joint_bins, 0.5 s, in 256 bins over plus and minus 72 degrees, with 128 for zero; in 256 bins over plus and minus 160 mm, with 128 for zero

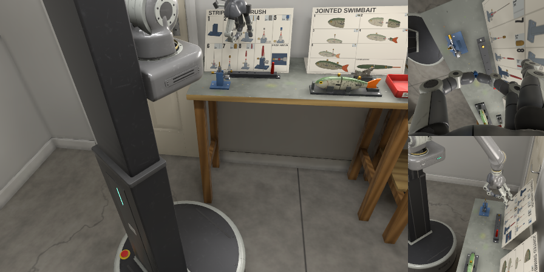R joints -8 40 14 101 -23 45 1, 596 192 1019, 2 4 -100, 96 26 3, 4, tips 0 -15 157, 30 104 173, 0 12 160, -30 95 176. Torso joints 907. Base. Camera -343 -645 1471, 51 60 -62, 73 -68 -7

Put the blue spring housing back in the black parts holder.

109 133 103 120 148 127 208 0 128 128 128 128 126 129 128 128 128 128 128 128 128 128 128 128
